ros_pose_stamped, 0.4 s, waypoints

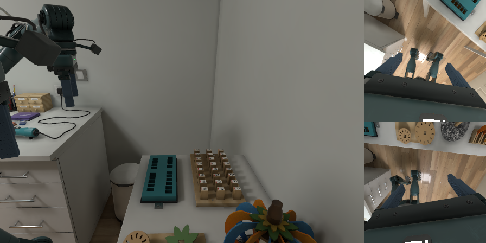R 373 -360 290, 0 0 -100, 0 -100 0, 110. L 413 55 272, 0 0 -100, 0 -100 0, 110. Base. Camera 506 -618 432, 33 87 -36, 94 -35 1
right_pose: {position: {x: 0.3725, y: -0.3600, z: 0.2904}, orientation: {x: 1.000, y: 0.000, z: 0.001, w: 0.000}}
right_gripper: {position: 0.1100}
left_pose: {position: {x: 0.4128, y: 0.0549, z: 0.2715}, orientation: {x: 1.000, y: 0.001, z: 0.000, w: 0.001}}
left_gripper: {position: 0.1100}
base: {forward: 0.0000, left: 0.0000, turn_left: 0.000}

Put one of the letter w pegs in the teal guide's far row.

right_pose: {position: {x: 0.3728, y: -0.3607, z: 0.2899}, orientation: {x: 1.000, y: 0.000, z: 0.000, w: 0.000}}
left_pose: {position: {x: 0.4131, y: 0.0541, z: 0.2714}, orientation: {x: 1.000, y: 0.001, z: 0.000, w: 0.000}}
base: {forward: 0.0752, left: -0.0199, turn_left: -0.222}
